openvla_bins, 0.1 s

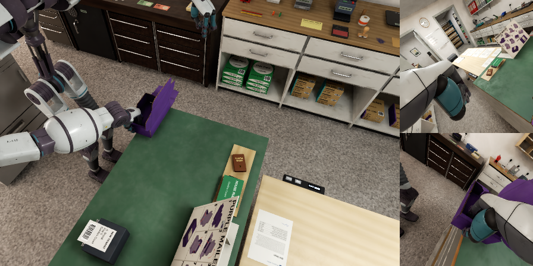R -326 -23 1257, -5 63 78, 36 -71 60, 4, tips 20 48 152, 30 72 153, 7 72 153. L 20 -433 1109, 6 69 72, -69 -49 54, 0, tips 30 -54 100, 26 -60 154, 8 -55 93. Base. Camera 1879, 3 -59 -81

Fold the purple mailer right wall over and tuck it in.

128 128 128 128 128 128 0 128 128 128 128 128 128 128 128 128 128 128 128 128 128 128 0 128 128 128 128 128 128 128 128 128 128 128 128
